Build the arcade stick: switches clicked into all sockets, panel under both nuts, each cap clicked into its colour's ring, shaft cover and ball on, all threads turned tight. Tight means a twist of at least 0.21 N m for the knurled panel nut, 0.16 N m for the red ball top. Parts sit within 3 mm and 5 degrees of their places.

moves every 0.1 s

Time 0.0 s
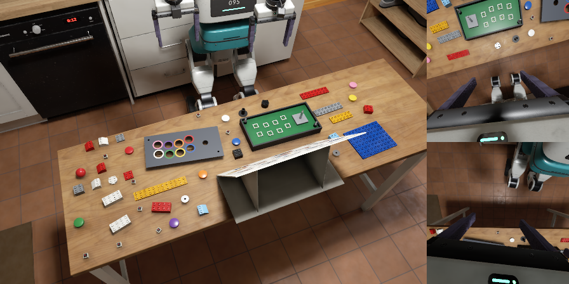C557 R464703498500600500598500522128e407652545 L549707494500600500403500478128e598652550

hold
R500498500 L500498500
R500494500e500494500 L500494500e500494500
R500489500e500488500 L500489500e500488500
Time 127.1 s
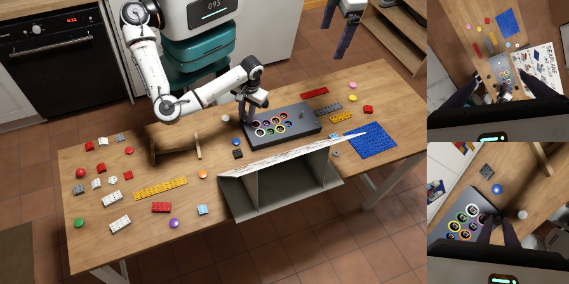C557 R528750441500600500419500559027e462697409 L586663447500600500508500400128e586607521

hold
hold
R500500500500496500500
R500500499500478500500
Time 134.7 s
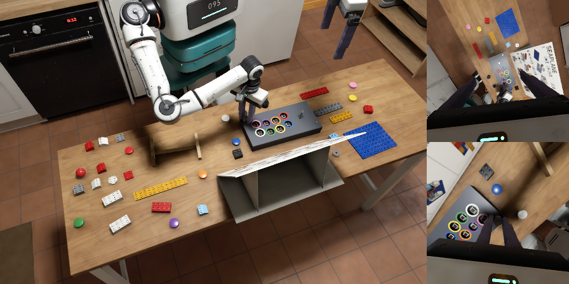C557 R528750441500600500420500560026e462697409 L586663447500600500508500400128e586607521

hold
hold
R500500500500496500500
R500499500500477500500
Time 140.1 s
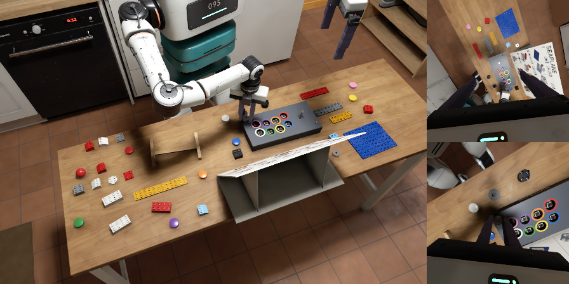C557 R528751441500600500593500464026e464676402 L586663447500600500508500400128e586607521

R500500500500552500500
R500500500500553500500
R500500500500553499500
R500500500500553499500
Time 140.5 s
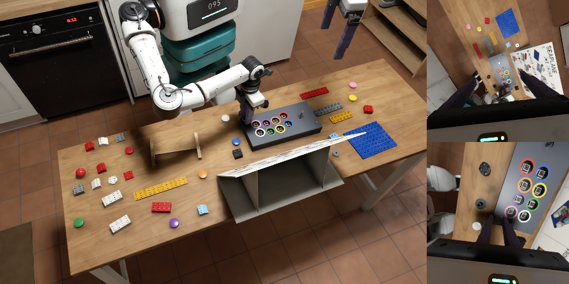C557 R528751441500600500538500407026e464680402 L586663447500600500508500400128e586607521

R500500500500552500500
R500500500500552500500
R500500500500553500500
R500500500500553500500
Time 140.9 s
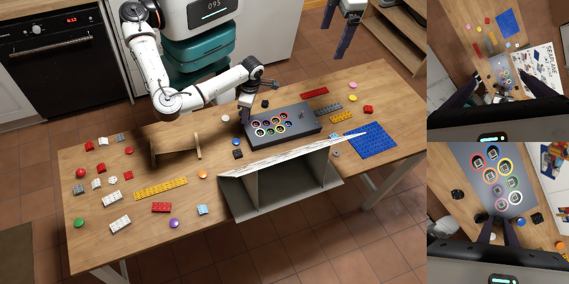C557 R528751441500600500459500409026e463684404 L586663447500600500508500400128e586607521

R500500500500552500500
R500500500500552500500
R500500500500553500500
R500500500500553500500
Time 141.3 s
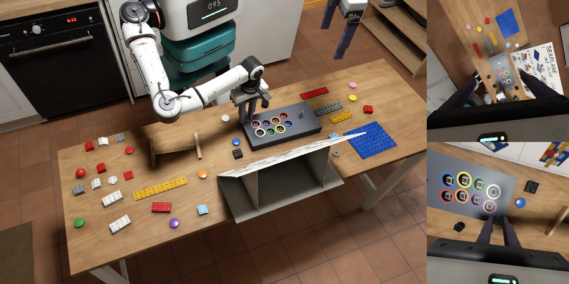C557 R528751441500600500406500466026e462689405 L586663447500600500508500400128e586607521

R500500500500552500500
R500500500500552500500
R500500500500553500500
R500500500500549500500
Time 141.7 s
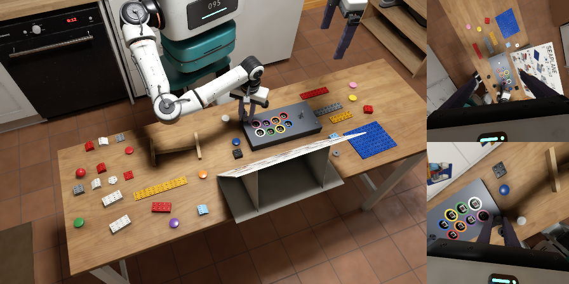C557 R528751441500600500410500544026e462695408 L586663447500600500508500400128e586607521

R500500500500530500500
R500500500500510500500
hold
hold
R499500500500500500510
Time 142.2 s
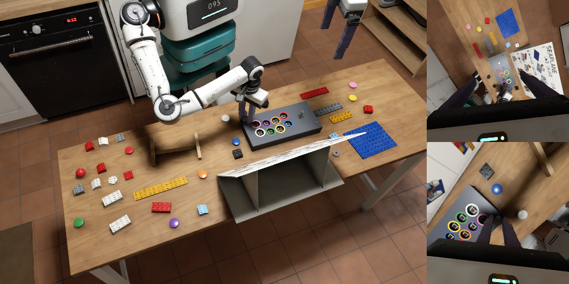C557 R528751441500600500419500559026e462697409 L586663447500600500508500400128e586607521

R499500500500500500508
hold
hold
R500500500500488500500
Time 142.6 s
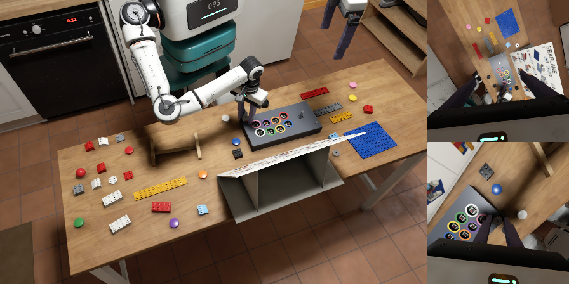C557 R528751441500600500418500557034e461697409 L586663447500600500508500400128e586607521

R501500500500466500500
R501500500500452500500
R500500500500448500500
R500500500500448499500
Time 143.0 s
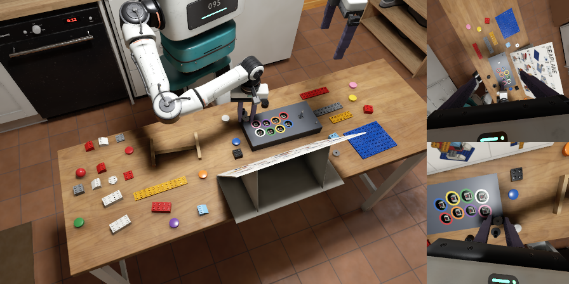C557 R528751441500600500401500489034e462692406 L586663447500600500508500400128e586607521

R500500500500448500500
R500500500500447500500
R500500501500447500500
R500500500500448500500
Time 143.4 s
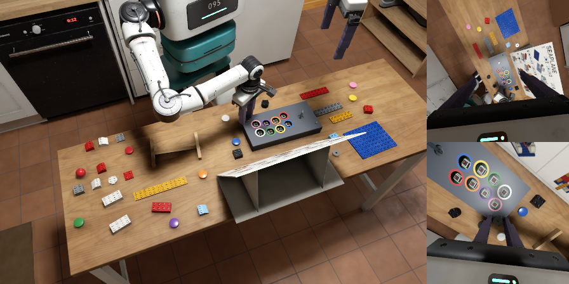C557 R528751441500600499439500420034e463687404 L586663447500600500508500400128e586607521

R500500500500448500500
R500500499500448500500
R500500500500448500500
R500500500500447500500
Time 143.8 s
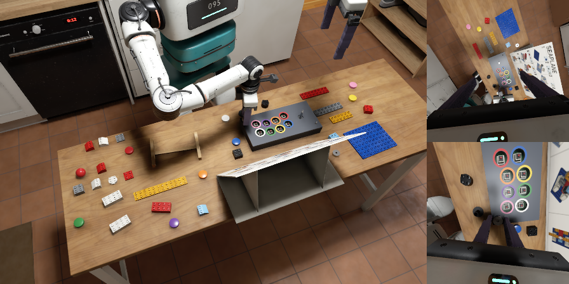C557 R528751441500600499515499401034e463682403 L586663447500600500508500400128e586607521

R500499500500447500500
R500500500500448501500
R500500500500448500500
R500500500500447500500
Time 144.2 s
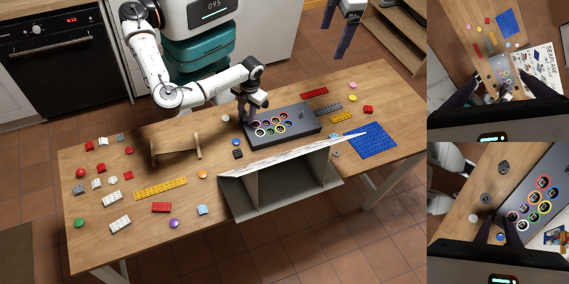C557 R528751441501600500582499443034e464678402 L586663447500600500508500400128e586607521

R500499500500447500500
R500500500500448501500
R500500500500448501500
R500500500500448500500
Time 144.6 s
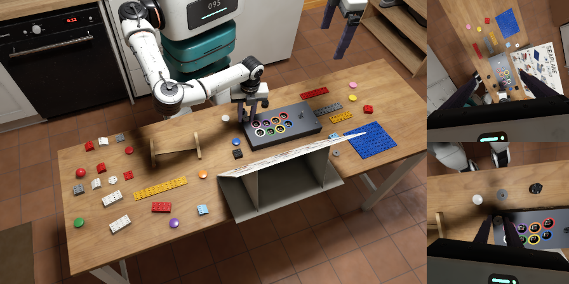C557 R528751441500600500598500520034e465674402 L586663447500600500508500400128e586607521

R500500500500447500500
R500500500500447500500
R500500500500448500500
R500500500500448500500
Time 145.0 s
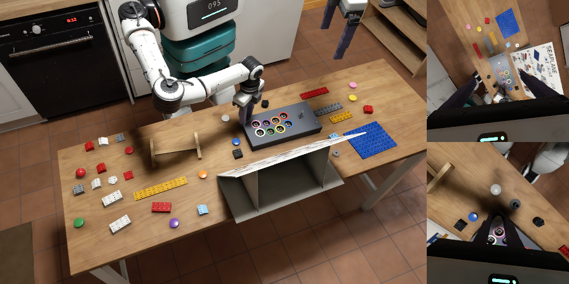C557 R528751441501600500554500584034e465671401 L586663447500600500508500400128e586607521

R500500500500448501500
R500500500499447501500
R500500500500447500500
R500500501500460500500
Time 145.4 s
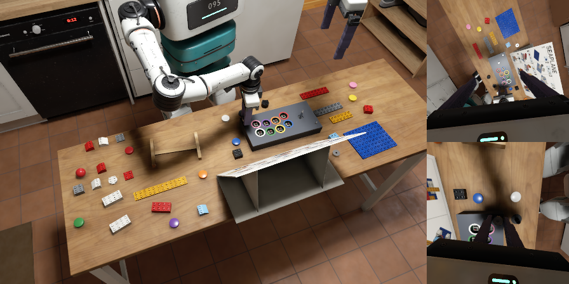C557 R528751441500600500478500598034e466669401 L586663447500600500508500400128e586607521

R500500500500481500500
hold
hold
R500500500500501500466
hold
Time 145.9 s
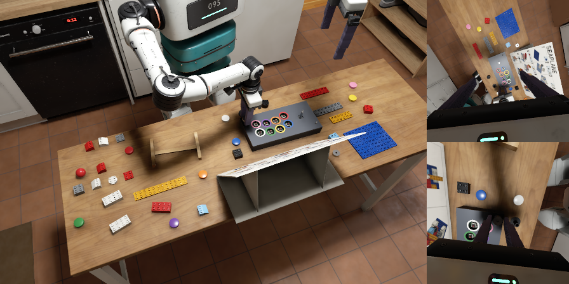C557 R528751441500600500470500595034e466668401 L586663447500600500508500400128e586607521

hold
hold
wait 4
R500500500500522500500
R500500500500545500500
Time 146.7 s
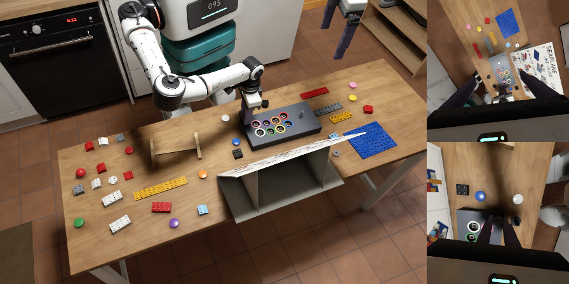C557 R528751441500600500483500599027e466669401 L586663447500600500508500400128e586607521

R500500500500552500500
R500500500500552500500
R500500500500552500500
R500500500500553500500
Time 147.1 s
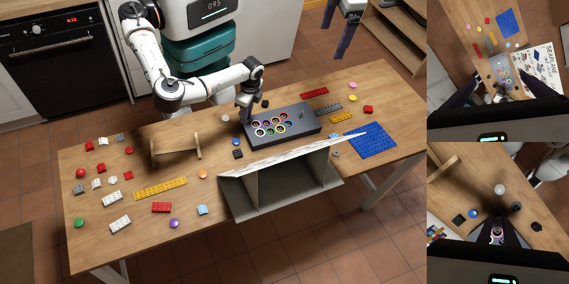C557 R528751441500600500559500581027e466671401 L586663447500600500508500400128e586607521

R500500500500553500500
R500500500500552500500
R500500500500552500500
R500500500500553500500
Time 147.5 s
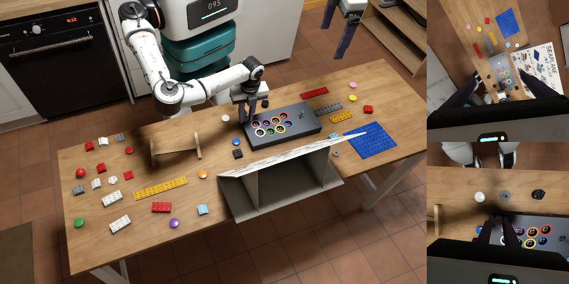C557 R528751441500600500597500523027e465674402 L586663447500600500508500400128e586607521

R500500500500553499500
R500500500500553499500
R500500500500552500500
R500500500500552500500
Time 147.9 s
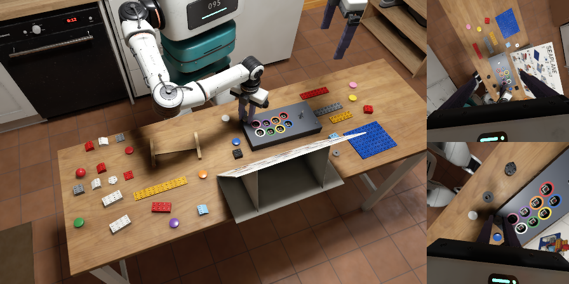C557 R528751441500600500578500438027e464678402 L586663447500600500508500400128e586607521

R500499500500553500500
R499499500500553500500
R499499500500552500500
R500499500500552500500
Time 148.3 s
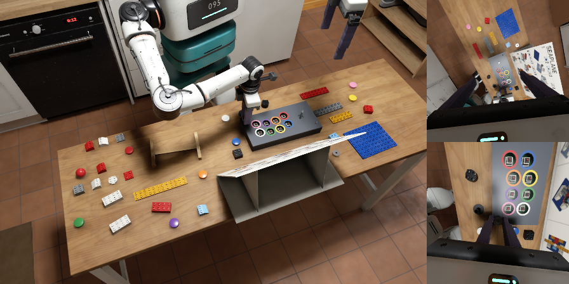C557 R528751441500600500519500402027e463682403 L586663447500600500508500400128e586607521

R500499500500553500500
R500499500500553499500
R499499500500553499500
R500500500500553500500
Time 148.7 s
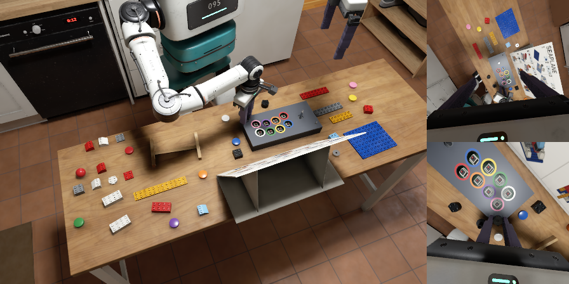C557 R528751441501600500434500425027e462686404 L586663447500600500508500400128e586607521

R500500500500553501500
R500500499500553500500
R500500500500554500500
R499500501500553500500e499509504
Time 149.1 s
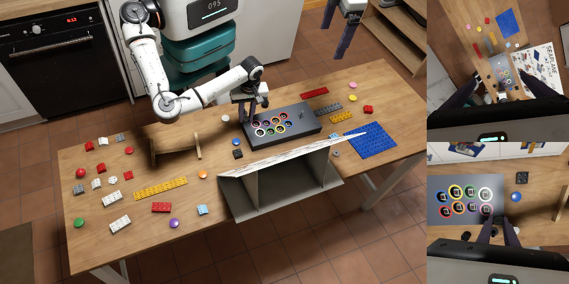C557 R528751441500600500400500496027e462692406 L586663447500600500508500400128e586607521

R500500500500553500500
R500500500500550500500
R500501500500530500500
R500501500500511500500
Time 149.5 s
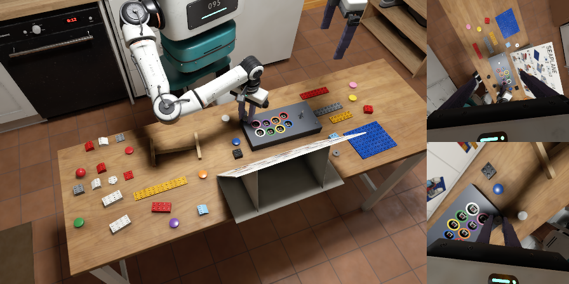C557 R528751441500600500418500557027e462695408 L586663447500600500508500400128e586607521

hold
hold
R500500500500508500500
R500500500500514500500
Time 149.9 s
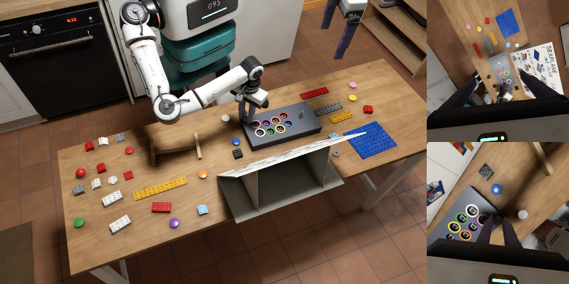C557 R528751441500600500422500563027e462696408 L586663447500600500508500400128e586607521

R500500500500510500500
R500500500500504500500
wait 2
R500500500500500500510
R500500500500500500507
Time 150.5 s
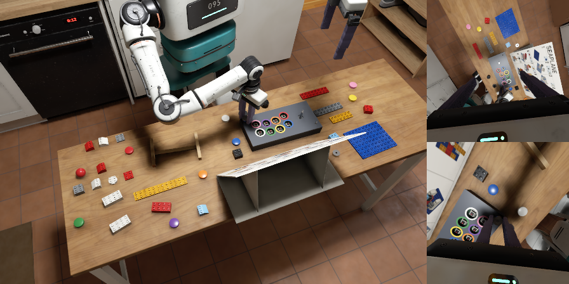C557 R528751441500600500428500569027e462697409 L586663447500600500508500400128e586607521

hold
hold
hold
hold
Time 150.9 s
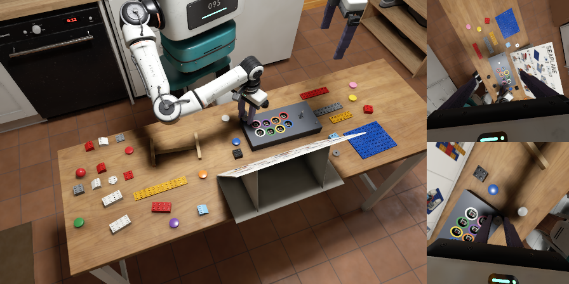C557 R528751441500600500428500570034e462697409 L586663447500600500508500400128e586607521

R499492498 L502507497500498501460
R497478494 L506519491500496502460
R492469482 L511533485499493504460
R485468466e480472480 L513543480498489507460
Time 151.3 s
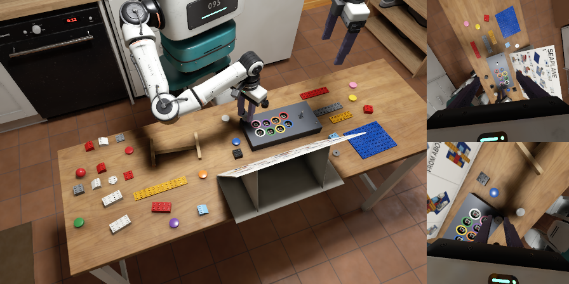C557 R526742437500600500428501569034e460693406 L589671443497600500515500401094e589611518

R479472454e469465476 L515548477498485509460e518531486
R476477448e462464478 L516550476497483510460
R474481446 L516551477496482510471
R474481446 L516551477495482509500
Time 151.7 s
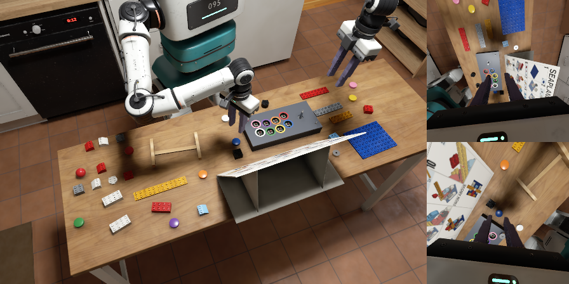C557 R516732415500600500428500569034e444679397 L596693433482598493539501408038e596625512

R475483447 L516551476494482509500
R476486449 L516551476494482509500
R481493458 L516550476493482509500
R487504472 L516550476492482508500
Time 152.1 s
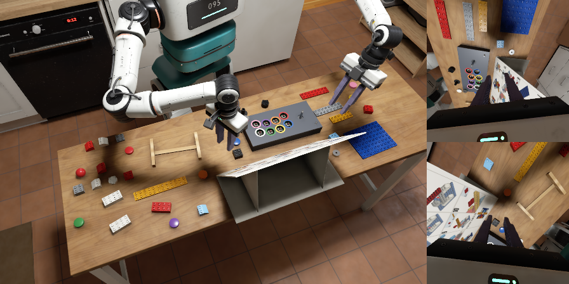C557 R506726393500600500428500569034e432674395 L603716422472594479562501422038e601641508

R493508485 L516550476491481507500e506532497
R497505495 L516551476491481507500
L515549478491483506500
R500500500 L513546481491484505500
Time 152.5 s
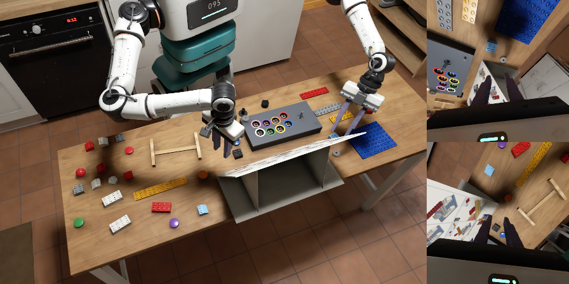C557 R504728390500600500428500569034e430674395 L610739413471587461581501442038e602657505

L510538485492486504500
L506529490494491502500
L503517494497495500500
hold
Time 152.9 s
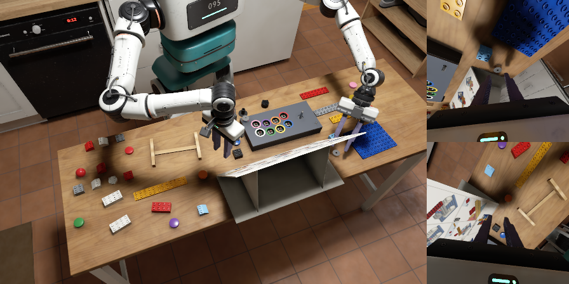C557 R504728389500600500428500570034e430674395 L612752408474582450589500454038e602667505

L500500499499500500500
hold
hold
L500508500
